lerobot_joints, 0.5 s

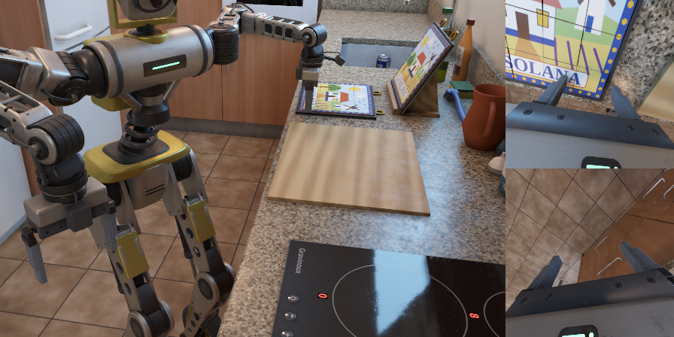R joints -32 118 22 101 111 -73 21, 410 -396 72, 0 0 -100, 0 100 0, 110. L joints 89 136 -91 129 -93 90 31, 128 507 30, -3 4 -100, 61 -79 -6, 80. Torso joints 400. Base. Camera 1072 -652 584, -63 62 -47, 69 72 1
{"right_j1.pos": -32.5, "right_j2.pos": 118.4, "right_j3.pos": 22.1, "right_j4.pos": 101.4, "right_j5.pos": 111.5, "right_j6.pos": -72.9, "right_j7.pos": 21.4, "right_grip.pos": 100, "left_j1.pos": 89.4, "left_j2.pos": 135.6, "left_j3.pos": -90.9, "left_j4.pos": 128.9, "left_j5.pos": -93.3, "left_j6.pos": 90.4, "left_j7.pos": 30.9, "left_grip.pos": 73, "t1.pos": 399.6, "forward.pos": 0.0, "left.pos": 0.0, "turn_left.pos": 0.0}

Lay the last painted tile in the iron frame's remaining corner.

{"right_j1.pos": -32.4, "right_j2.pos": 118.5, "right_j3.pos": 22.0, "right_j4.pos": 101.3, "right_j5.pos": 111.6, "right_j6.pos": -73.0, "right_j7.pos": 21.4, "right_grip.pos": 100, "left_j1.pos": 73.9, "left_j2.pos": 127.1, "left_j3.pos": -56.7, "left_j4.pos": 110.8, "left_j5.pos": -75.4, "left_j6.pos": 106.4, "left_j7.pos": 25.3, "left_grip.pos": 73, "t1.pos": 398.7, "forward.pos": 0.0, "left.pos": 0.0, "turn_left.pos": 0.0}
